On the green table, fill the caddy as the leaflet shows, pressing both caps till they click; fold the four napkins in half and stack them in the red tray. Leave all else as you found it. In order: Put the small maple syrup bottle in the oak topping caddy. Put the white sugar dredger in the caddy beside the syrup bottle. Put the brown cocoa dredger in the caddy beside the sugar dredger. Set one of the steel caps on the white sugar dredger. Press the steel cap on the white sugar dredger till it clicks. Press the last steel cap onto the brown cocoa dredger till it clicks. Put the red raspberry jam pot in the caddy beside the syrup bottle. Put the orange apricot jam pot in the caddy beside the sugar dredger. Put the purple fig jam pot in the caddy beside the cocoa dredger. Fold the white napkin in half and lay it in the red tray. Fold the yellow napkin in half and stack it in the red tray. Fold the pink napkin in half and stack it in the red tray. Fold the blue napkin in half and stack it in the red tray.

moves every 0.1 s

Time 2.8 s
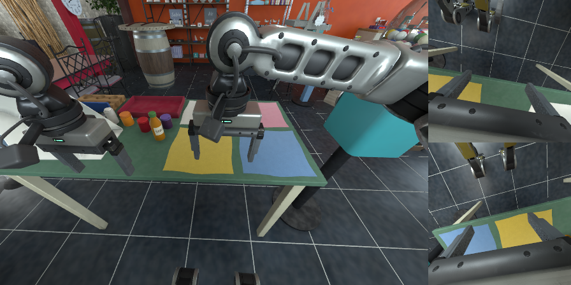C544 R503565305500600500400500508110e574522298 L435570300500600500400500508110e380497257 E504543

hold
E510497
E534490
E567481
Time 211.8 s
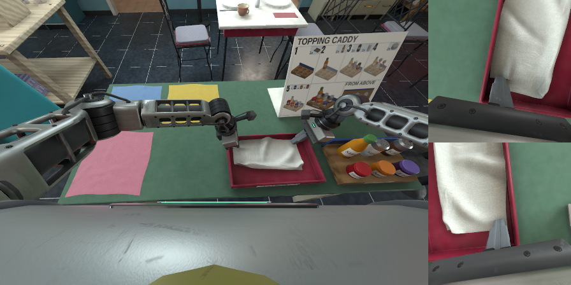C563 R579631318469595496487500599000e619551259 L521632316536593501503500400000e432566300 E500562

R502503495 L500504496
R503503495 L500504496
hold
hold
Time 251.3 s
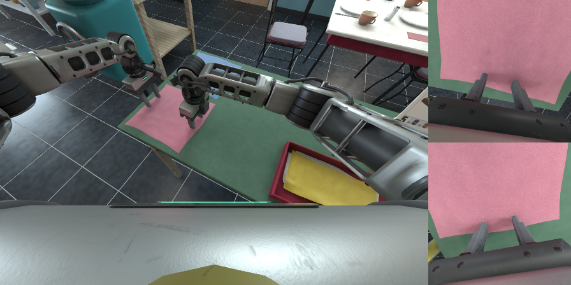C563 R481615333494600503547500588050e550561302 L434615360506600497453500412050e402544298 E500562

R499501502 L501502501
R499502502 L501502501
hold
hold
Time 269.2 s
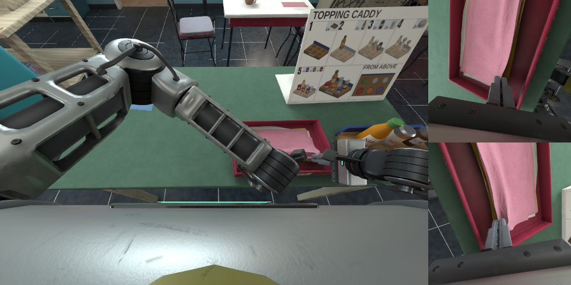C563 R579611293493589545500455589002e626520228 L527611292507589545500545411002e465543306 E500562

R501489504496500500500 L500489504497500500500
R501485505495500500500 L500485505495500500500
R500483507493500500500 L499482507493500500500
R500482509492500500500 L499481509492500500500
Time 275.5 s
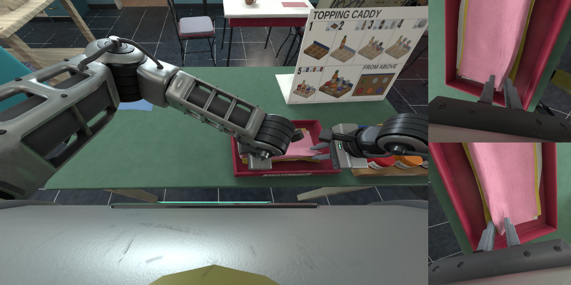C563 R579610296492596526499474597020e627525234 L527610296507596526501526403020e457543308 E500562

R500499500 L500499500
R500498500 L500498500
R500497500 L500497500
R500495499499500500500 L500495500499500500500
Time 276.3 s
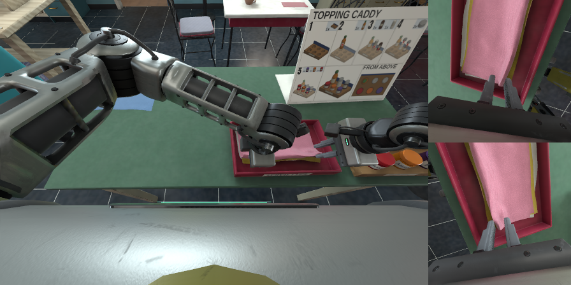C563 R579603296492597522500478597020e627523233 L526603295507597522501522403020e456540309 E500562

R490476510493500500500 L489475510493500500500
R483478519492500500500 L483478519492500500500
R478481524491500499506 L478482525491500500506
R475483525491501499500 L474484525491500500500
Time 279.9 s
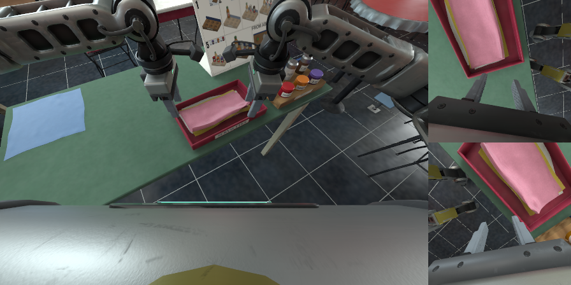C563 R524584322493600500500500600050e590545300 L470583322506600499500499400050e397531296 E500562

B474502420
B474502423
B476502427
B478501432
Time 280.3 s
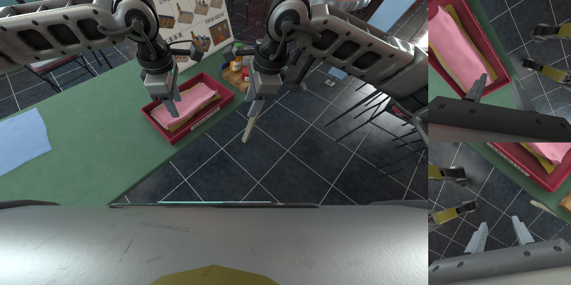C563 R524584322493600500500500600050e591545299 L470583322506600500500500400050e397531297 E500562

B480501438
B481501445
B484501452
L499500500 B487500461
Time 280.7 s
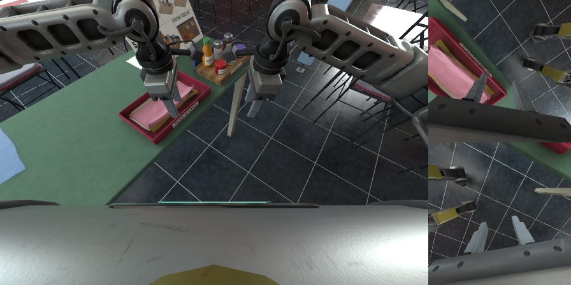C563 R524583322493600500500500600050e593545296 L470583322506600500500500400050e399531298 E500562

R499500501 B491500470
B494500480
L499500500 B497500490
R499500500 B494500497
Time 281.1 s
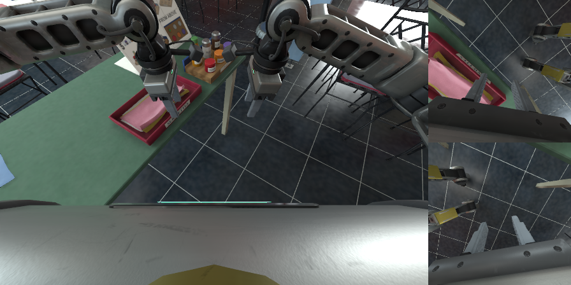C563 R524583322493600500500500600050e592545296 L470583322506600500500500400050e399531298 E500562

B485500500
B470500500
R500499498501500500500 B457500499
L500499498501499500500 B447500499
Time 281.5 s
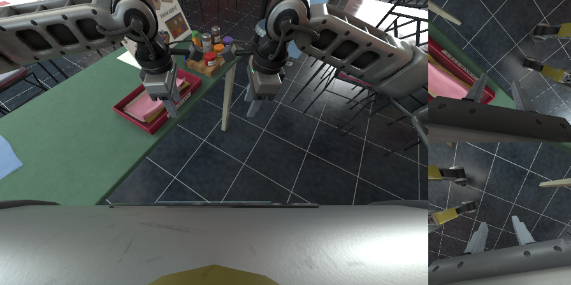C563 R524583322493600500500500600050e592545299 L470583322506600500500500400050e399531300 E500562

B442500499
B441500499
B445500499
B453500500
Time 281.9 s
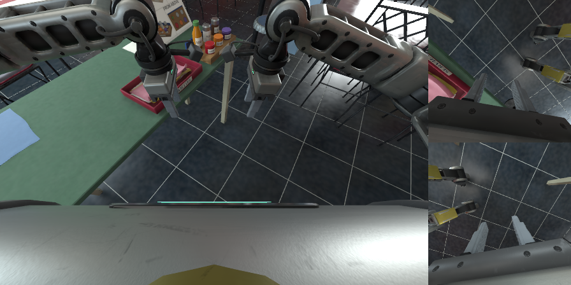C563 R524583322493600500500500600050e592545296 L470583322506600500501500400050e399531298 E500562

B464500500
B479500500
hold
B500500506
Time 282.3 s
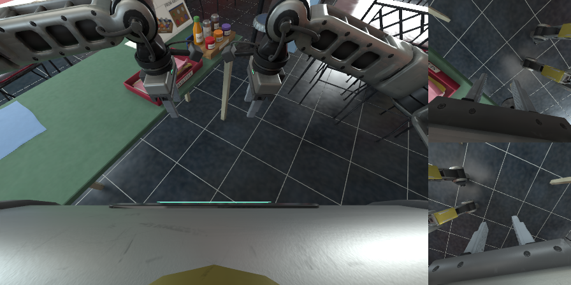C563 R524583322493600500500500600050e592545296 L470583322506600500501500400050e399531298 E500562

B501500515
B500500524
R499499500 L499499499 B500500533
B500500542
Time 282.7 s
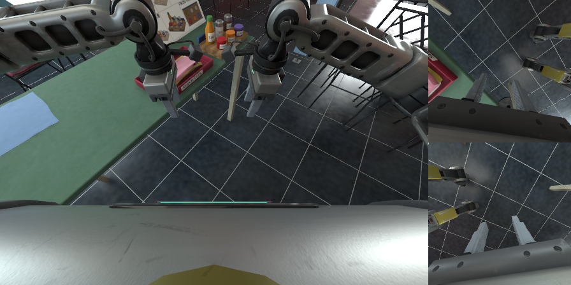C563 R523583322493600500500500600050e593545294 L470583322506600500501500400050e400531299 E500562

L499500500 B500500550
B499500556
B499500563
B500500569
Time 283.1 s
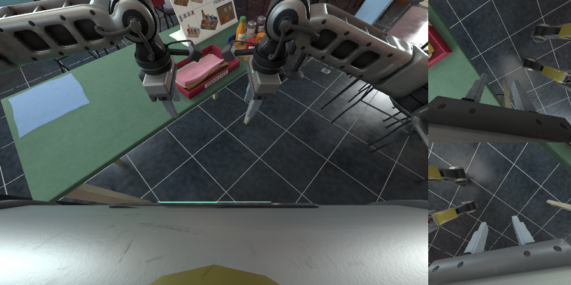C563 R523583322493600500500500600050e592545296 L470583322506600500501500400050e398531297 E500562

R499500500 B500500573
B500500576
B500500579
L499500500 B500500582
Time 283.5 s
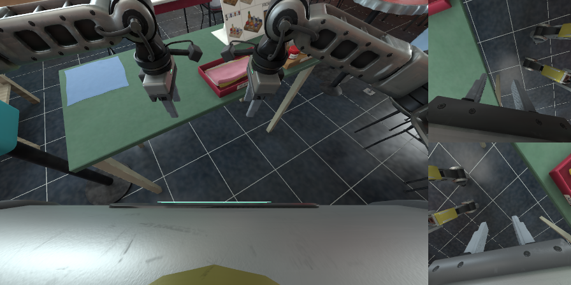C563 R523583322493600500500500600050e594545293 L470583322507600500501500400050e401531300 E500562

B500500582
B500500581
B500500579
B500500577
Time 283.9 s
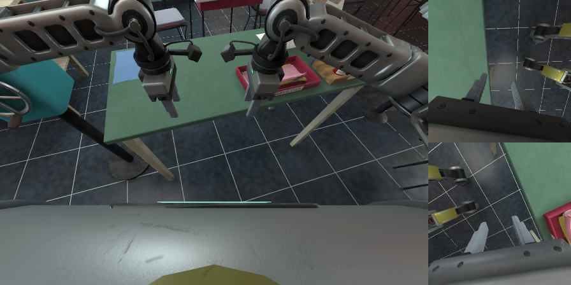C563 R523583322493600500500500600050e594545293 L470583322507600500501500400050e400531300 E500562

B500500573
B500500568
B500500562
L501500500 B500500556
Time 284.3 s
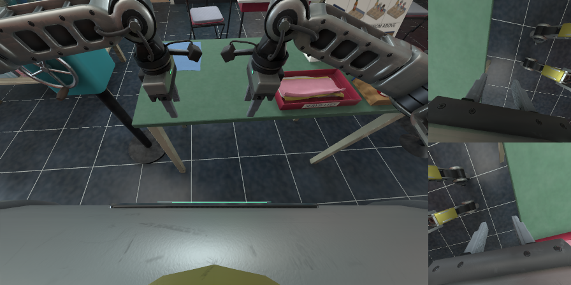C563 R523583322493600500500500600050e592545296 L470583322507600500501500400050e398531297 E500562

B500500549
R501500500 B500500541
B500500532
L501500500 B500500523
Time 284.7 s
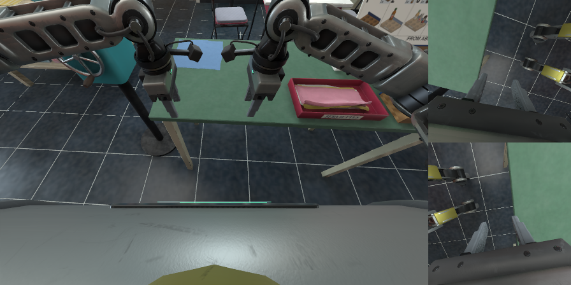C563 R524583322493600500500500600050e592545296 L470583322507600500501500400050e398531297 E500562

B500500514
R501500500 L501500500
hold
hold
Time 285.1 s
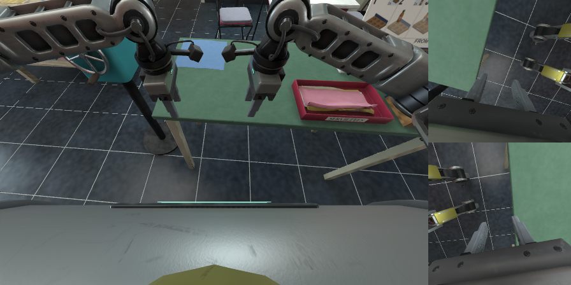C563 R524583322493600500500500600050e592545296 L470583322507600500501500400050e399531298 E500562

hold
R500500501 L500500501
R499501504 L499501505
R497503509 L497503510
R494505514500501500500 L495506516500501500500
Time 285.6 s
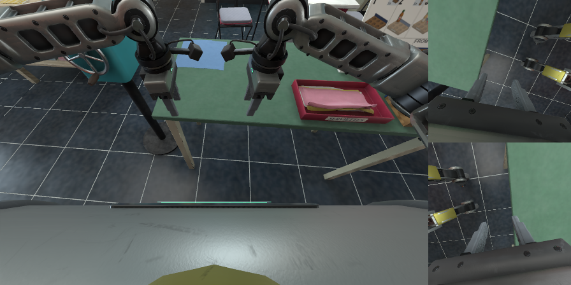C563 R523584324493600500500500600050e591545296 L469584324506600500501500400050e399532298 E500562

R493507519 L493507521
R491509524500501500500 L492509527500501500500
R490510528500502500500 L490510533500502500500
R488512534500502500500 L488512539500503500500
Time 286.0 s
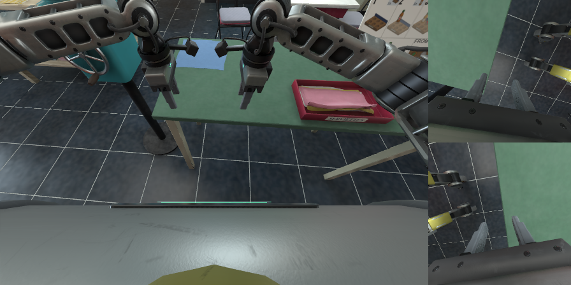C563 R520588334493600500502500600050e585546300 L466588336507600500498500400050e401533299 E500562

R487513538501503500500 L487513544500503500500
R486514540501503500500 L487514546500502500500
R486513539501503500500 L487514545501502500500
R487512536 L488513541501503500500
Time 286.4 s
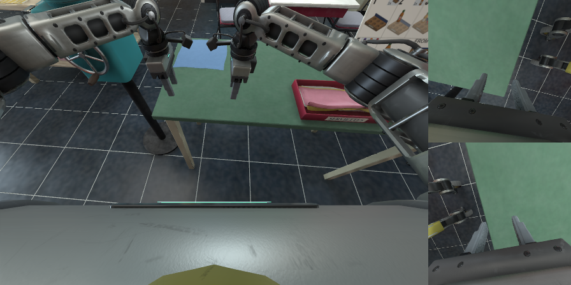C563 R515593349493600500506500600050e573546305 L461593353507600499495499400050e408536303 E500562

R489511532501502500500 L489511536
R491509526 L491508530501501500500
R492507521 L493506524501501500500
R494505516500501501500 L495505518
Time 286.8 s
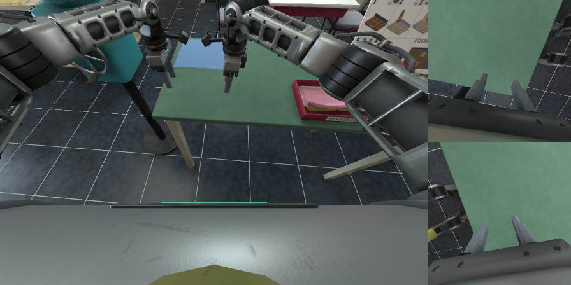C563 R510598363494600500508500600050e560544308 L457597368507600499492500400050e417537306 E500562

R496503511 L497504513500501500500
R498501506 L499502507
R499500502501500500500
hold
